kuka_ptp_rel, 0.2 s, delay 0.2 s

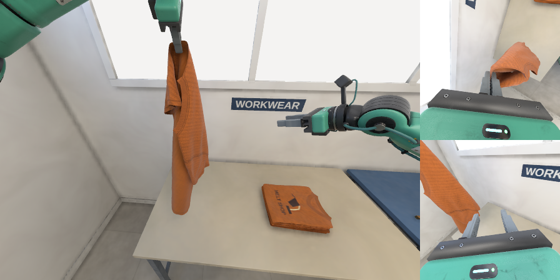R joints 92 79 -70 125 -90 42 -165, 571 -276 675, 72 57 -40, 61 -79 -1, 50. L joints 130 19 -84 73 92 -98 -36, 647 73 885, 57 0 -82, -82 1 -57, 2. Torso joints 873. Base. Head -2 33. Camera 145 -5 884, 83 -2 -55, -3 -100 0

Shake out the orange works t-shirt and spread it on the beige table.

R: PTP_REL {A1 -3.44, A2 0.43, A3 2.18, A4 0.17, A5 -0.34, A6 -1.39, A7 -0.90}
L: PTP_REL {A1 0.09, A2 -0.64, A3 -0.02, A4 -0.64, A5 0.03, A6 -0.03, A7 0.00}
L: GRIP(0.0)
